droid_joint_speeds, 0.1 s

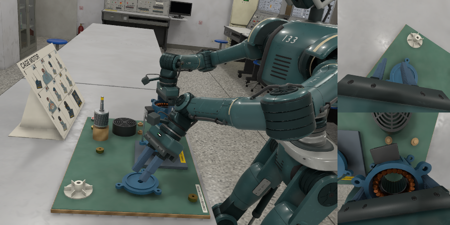R joints 51 47 -60 110 -114 98 39, 417 -213 89, -1 0 -100, 26 -97 0, 104. L joints 80 45 -104 110 -141 76 100, 518 224 95, 54 22 -81, 38 -93 -1, 39. Torso joints 427. Base. Camera 571 962 540, -13 -93 -35, -99 10 11

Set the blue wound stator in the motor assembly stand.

[0.51, -0.12, -0.08, 0.10, 0.37, 0.31, -0.98, 0.18, -0.01, 0.00, -0.01, 0.01, -0.02, 0.00, 0.02, 0.65, 0.008, 0.000, 0.000, 0.00]
